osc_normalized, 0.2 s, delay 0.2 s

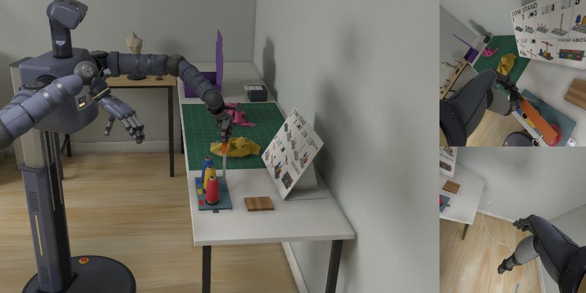R 440 -321 1248, 0 0 -100, 100 0 0, 96, tips 15 -12 123, 21 106 124, 4 106 125, -13 107 122, -28 104 102. L 640 199 1049, -1 0 -100, -13 -99 0, 20, tips 16 -28 124, 24 -62 125, 6 -64 125, -10 -40 59, -21 -40 54. Base. Camera 1103 -1666 1903, -23 88 -42, 96 26 2

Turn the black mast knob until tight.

[0.000, 0.000, 0.000, 0.000, 0.000, 0.000, -1.00, 0.000, 0.000, 0.000, 0.000, 0.000, 0.000, 0.000, 0.000, 0.000, 0.000, 0.000, 0.000, 0.000, 0.000, 0.000, -0.003, -0.003, -0.003, 0.006, 0.002, -0.612, 0.89, -0.003, -0.027, -0.013, -0.005, 0.020, -0.005, 0.003, 0.013, -0.008, -0.003, -0.005, -0.006, -0.001, -0.003, -0.007, 0.000, 0.000, 0.000]
